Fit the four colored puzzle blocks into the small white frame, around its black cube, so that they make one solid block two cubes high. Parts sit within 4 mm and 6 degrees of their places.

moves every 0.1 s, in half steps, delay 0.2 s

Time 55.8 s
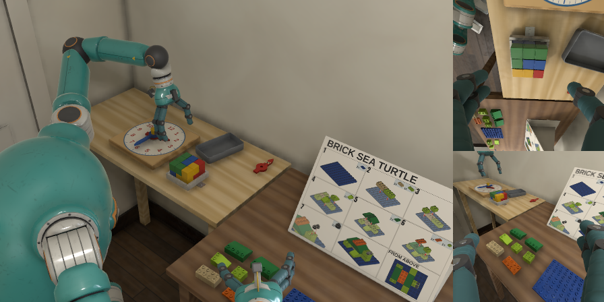C535 R517695421502527596599487501126t500425646i512574647m488574647e459726358 L461707570521596482565500576103t500561645i512440647m488440647e381659611

done
